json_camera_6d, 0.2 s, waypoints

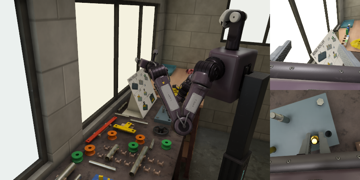R 317 132 1727, -39 75 53, 53 -29 80, 16. L 64 -173 1324, -19 -30 93, 92 28 28, 110. Base. Camera 822, 4 -93 -37
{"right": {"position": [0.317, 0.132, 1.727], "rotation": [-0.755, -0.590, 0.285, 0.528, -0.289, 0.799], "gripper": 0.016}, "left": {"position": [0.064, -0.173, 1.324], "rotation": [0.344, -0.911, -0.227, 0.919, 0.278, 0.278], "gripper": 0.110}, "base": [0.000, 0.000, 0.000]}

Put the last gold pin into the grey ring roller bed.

{"right": {"position": [0.317, 0.146, 1.732], "rotation": [-0.755, -0.590, 0.285, 0.527, -0.289, 0.799], "gripper": 0.000}, "left": {"position": [0.064, -0.173, 1.323], "rotation": [0.345, -0.911, -0.227, 0.919, 0.278, 0.279], "gripper": 0.110}, "base": [0.000, 0.000, 0.000]}
